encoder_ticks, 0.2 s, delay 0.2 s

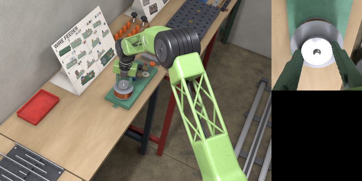R joints 7 54 80 0 46 34, 999 -123 96, 0 0 -100, -66 -75 0, 52. Torso joints 717. Base. Camera -18 574 1352, 55 -42 -72, -53 -85 9
2133,2662,2961,2046,2570,2435,52,717,0,0,2048

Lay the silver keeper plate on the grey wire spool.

2133,2667,2963,2046,2562,2435,42,717,0,0,2048
